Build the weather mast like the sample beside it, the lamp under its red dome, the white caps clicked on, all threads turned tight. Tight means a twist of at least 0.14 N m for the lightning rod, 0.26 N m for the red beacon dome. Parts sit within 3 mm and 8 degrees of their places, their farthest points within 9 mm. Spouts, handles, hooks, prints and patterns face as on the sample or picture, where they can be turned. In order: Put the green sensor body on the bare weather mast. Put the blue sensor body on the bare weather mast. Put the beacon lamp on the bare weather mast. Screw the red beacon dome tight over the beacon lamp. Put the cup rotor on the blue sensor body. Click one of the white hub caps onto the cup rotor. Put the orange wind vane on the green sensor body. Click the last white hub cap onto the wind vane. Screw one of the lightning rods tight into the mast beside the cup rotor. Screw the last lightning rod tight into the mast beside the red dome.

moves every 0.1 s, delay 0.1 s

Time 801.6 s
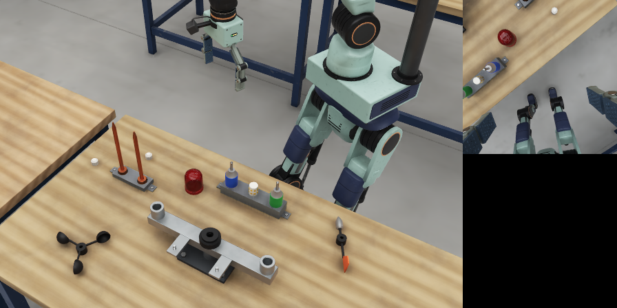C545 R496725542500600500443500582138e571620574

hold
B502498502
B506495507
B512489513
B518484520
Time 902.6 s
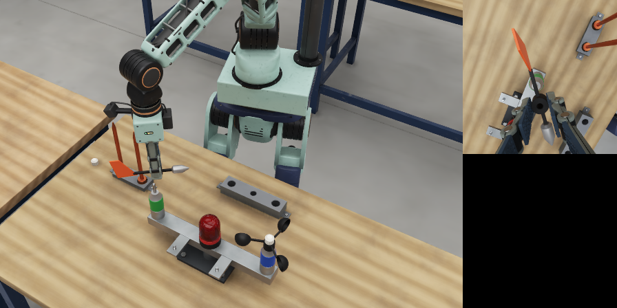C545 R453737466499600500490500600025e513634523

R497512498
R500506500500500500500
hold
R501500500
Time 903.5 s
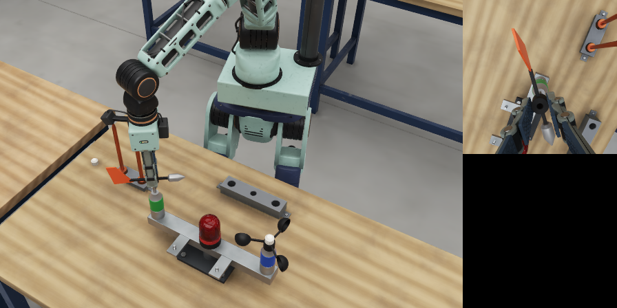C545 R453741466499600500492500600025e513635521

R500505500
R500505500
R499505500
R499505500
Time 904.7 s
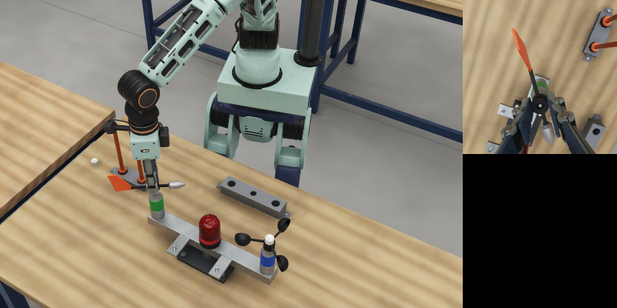C545 R453748466499600500492500600025e512637518

R500505500
R500505500
R500505500
hold
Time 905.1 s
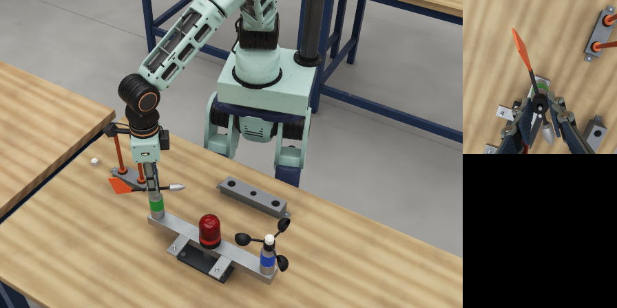C545 R453750466499600500492500600025e511638517

hold
R500500500
hold
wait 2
R500500500500500500519
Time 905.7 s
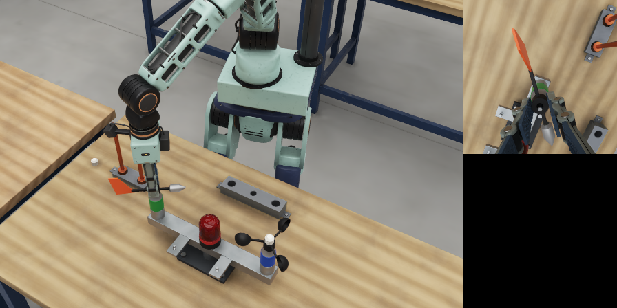C545 R453750466499600500492500600025e511638517

hold
hold
hold
R500498499
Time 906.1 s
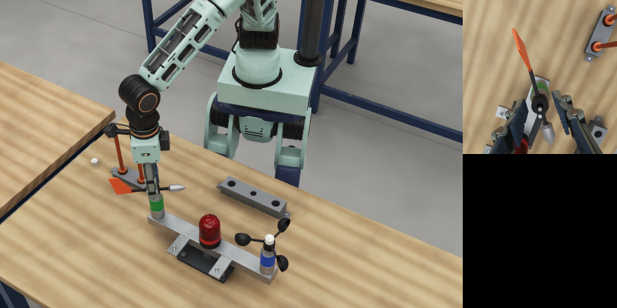C545 R453751466499600500492500600044e511638517

R500493499
R500484500
R500471501
R495464503
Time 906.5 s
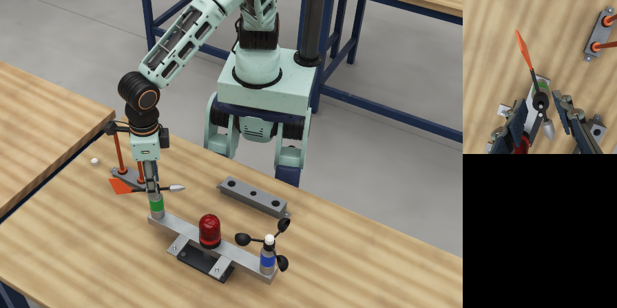C545 R453745466499600500491500600044e512636520

R485466508500499500500
R473475514500497500500
R463486520500497500500
R458496525500498500500
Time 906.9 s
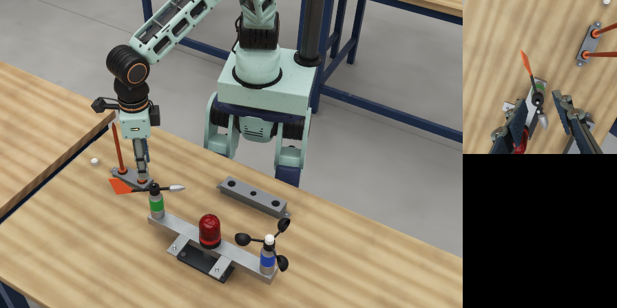C545 R444732470499600500489500599044e508633525

R458505528500497500500
R459510531500497500500
R462514532500497500500
R465517533
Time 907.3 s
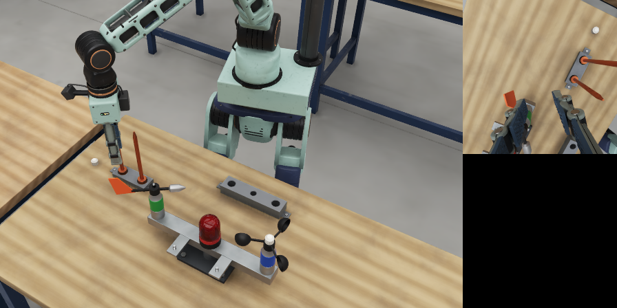C545 R426735483499600500485500599044e498635525

R468520535501498501500
R470521537501497501500
R472523537500497501500
R476526537500497500500
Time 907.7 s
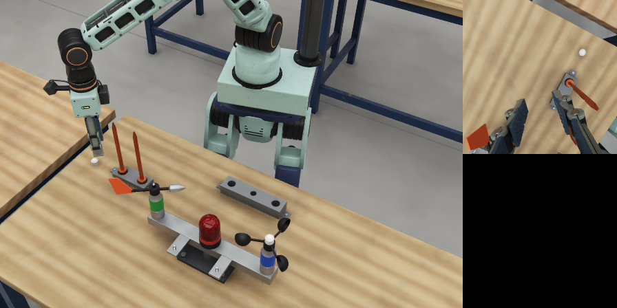C545 R412743499499600501481499598044e488638527

R479528537500497500500
R481530537500497501500
R483533536500498501500e479511502
R486536534500498500500
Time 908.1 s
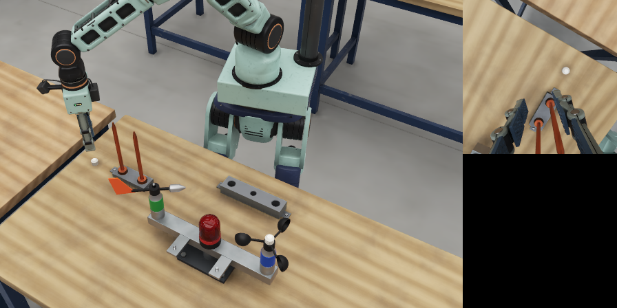C545 R403756516499600500476500597044e478643528

R488539531500497500500
R491540526500497501500
R495540518500498501500
R497535511501498501500
